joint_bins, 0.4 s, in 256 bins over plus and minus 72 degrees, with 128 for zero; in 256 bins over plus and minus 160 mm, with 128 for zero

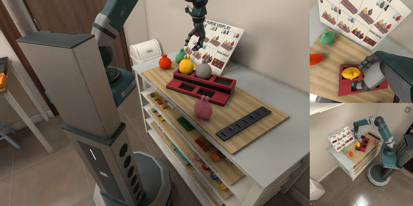R joints 29 37 84 59 21, 535 -238 1026, -38 46 -80, 51 -62 -60, 42, tips 15 18 124, 21 75 125, 4 75 125. Torso joints 681. Base. Camera -439 -507 1440, 67 38 -63, 42 -90 -9

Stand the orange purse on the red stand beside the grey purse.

115 119 144 121 213 111 128 128 128 128 128 128 128 128 128 128 128 128 128
